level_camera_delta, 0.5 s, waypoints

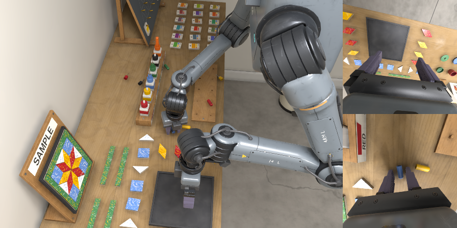R 10 1104 913, -5 98 20, 97 0 24, 33. L 58 910 529, 0 100 0, -11 0 -99, 94. Base. Camera 1119, 0 74 67, 100 0 0

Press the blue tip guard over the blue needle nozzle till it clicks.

R500500500500500500467 L500500500500500500500 B500500500
